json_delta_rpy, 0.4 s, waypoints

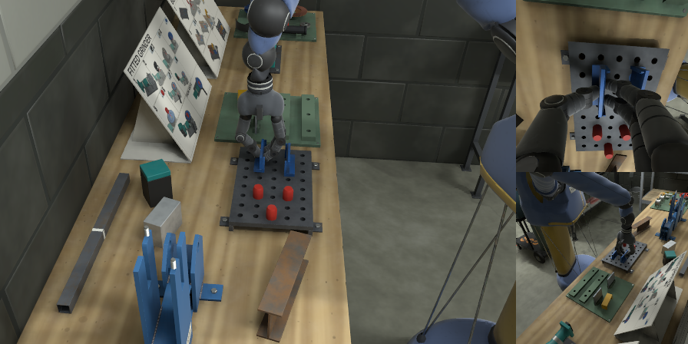R 609 -420 67, -6 2 -100, -94 33 6, 2, tips 0 -13 176, 15 11 178, -15 11 177. Camera 957 667 868, -24 -76 -61, -96 28 3

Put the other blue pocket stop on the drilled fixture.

{"arm": {"position": {"x": 0.1, "y": -0.2, "z": -9.2}, "rotation": {"roll": 0.1, "pitch": 0.2, "yaw": 0.2}, "grip": 0.00, "thumb": {"thumb_x": 0.0, "thumb_y": 6.1, "thumb_z": -3.1}, "index": {"index_x": 0.0, "index_y": -5.0, "index_z": -2.1}, "middle": {"middle_x": 0.0, "middle_y": -5.0, "middle_z": -2.0}}}
